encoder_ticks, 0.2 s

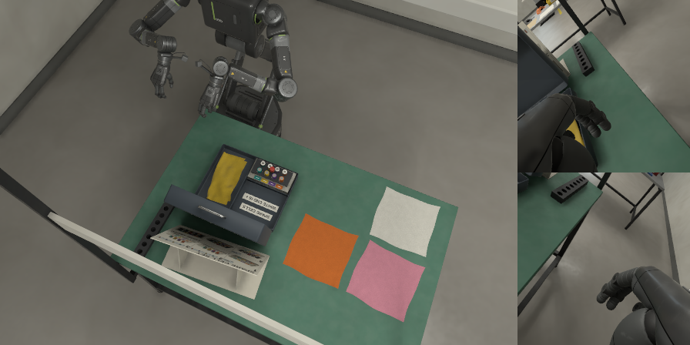R joints 55 33 -51 120 35 -99 60, 466 -113 977, 2 6 -100, 100 1 2, 52, tips 15 13 124, 24 80 125, 6 81 125, -10 41 66, -21 39 60. L joints 59 35 -56 120 37 -97 65, 465 107 978, 2 -7 -100, -100 -1 -2, 52, tips 15 -13 125, 24 -81 126, 6 -81 125, -10 -40 66, -22 -39 59. Torso joints 312. Base. Camera 1333 855 2564, -39 -22 -90, -47 88 -1
2678,2422,1466,3412,2445,922,2736,52,15,13,124,24,80,125,6,81,125,-10,41,66,-21,39,60,2715,2447,1416,3417,2468,948,2788,52,15,-13,125,24,-81,126,6,-81,125,-10,-40,66,-22,-39,59,312,0,0,2048

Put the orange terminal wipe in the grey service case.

2680,2419,1464,3411,2443,919,2737,53,15,13,124,24,80,125,6,80,125,-10,41,66,-21,39,60,2714,2451,1417,3418,2469,951,2787,53,15,-13,125,24,-81,126,6,-81,125,-10,-40,66,-21,-39,59,312,2,13,2048
